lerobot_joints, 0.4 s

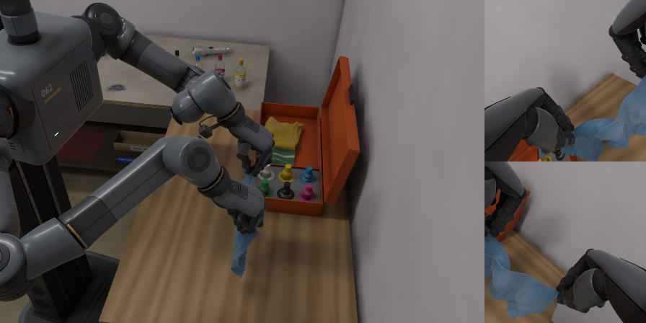R joints 48 58 -43 119 50 -78 49, 595 -132 277, 0 1 -100, 97 23 0, 0, tips 15 40 124, 24 52 125, 6 46 124, -14 43 56. L joints 47 26 -43 113 21 -108 68, 566 36 277, -1 0 -100, -99 -16 1, 0, tips 16 -36 125, 24 -51 125, 6 -49 125, -14 -43 57. Torso joints 708. Base. Camera 749 -743 1027, -19 71 -67, 95 30 4
{"right_j1.pos": 48.0, "right_j2.pos": 57.9, "right_j3.pos": -42.9, "right_j4.pos": 118.9, "right_j5.pos": 49.5, "right_j6.pos": -77.6, "right_j7.pos": 49.5, "right_grip.pos": 0, "right_thumb_x.pos": 15.3, "right_thumb_y.pos": 40.0, "right_thumb_z.pos": 123.9, "right_index_x.pos": 23.9, "right_index_y.pos": 51.6, "right_index_z.pos": 125.3, "right_middle_x.pos": 5.6, "right_middle_y.pos": 46.3, "right_middle_z.pos": 124.0, "right_ring_x.pos": -13.6, "right_ring_y.pos": 43.3, "right_ring_z.pos": 56.1, "left_j1.pos": 47.4, "left_j2.pos": 25.7, "left_j3.pos": -42.9, "left_j4.pos": 113.2, "left_j5.pos": 20.9, "left_j6.pos": -108.4, "left_j7.pos": 67.9, "left_grip.pos": 0, "left_thumb_x.pos": 16.1, "left_thumb_y.pos": -35.6, "left_thumb_z.pos": 124.6, "left_index_x.pos": 23.8, "left_index_y.pos": -50.6, "left_index_z.pos": 124.9, "left_middle_x.pos": 5.6, "left_middle_y.pos": -48.9, "left_middle_z.pos": 125.0, "left_ring_x.pos": -13.5, "left_ring_y.pos": -42.5, "left_ring_z.pos": 56.5, "t1.pos": 708.4, "forward.pos": 0.0, "left.pos": 0.0, "turn_left.pos": 0.0}

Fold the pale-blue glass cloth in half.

{"right_j1.pos": 50.4, "right_j2.pos": 55.2, "right_j3.pos": -44.2, "right_j4.pos": 114.1, "right_j5.pos": 49.3, "right_j6.pos": -76.9, "right_j7.pos": 47.9, "right_grip.pos": 0, "right_thumb_x.pos": 18.5, "right_thumb_y.pos": 58.5, "right_thumb_z.pos": 116.8, "right_index_x.pos": 22.9, "right_index_y.pos": 39.3, "right_index_z.pos": 120.5, "right_middle_x.pos": 5.6, "right_middle_y.pos": 40.2, "right_middle_z.pos": 119.9, "right_ring_x.pos": -13.4, "right_ring_y.pos": 42.8, "right_ring_z.pos": 56.3, "left_j1.pos": 48.2, "left_j2.pos": 26.1, "left_j3.pos": -42.1, "left_j4.pos": 109.9, "left_j5.pos": 21.5, "left_j6.pos": -105.9, "left_j7.pos": 66.2, "left_grip.pos": 0, "left_thumb_x.pos": 19.2, "left_thumb_y.pos": -60.8, "left_thumb_z.pos": 115.1, "left_index_x.pos": 22.8, "left_index_y.pos": -38.6, "left_index_z.pos": 119.9, "left_middle_x.pos": 5.6, "left_middle_y.pos": -38.0, "left_middle_z.pos": 118.8, "left_ring_x.pos": -13.3, "left_ring_y.pos": -41.8, "left_ring_z.pos": 57.2, "t1.pos": 708.4, "forward.pos": -0.1, "left.pos": 0.0, "turn_left.pos": 0.0}
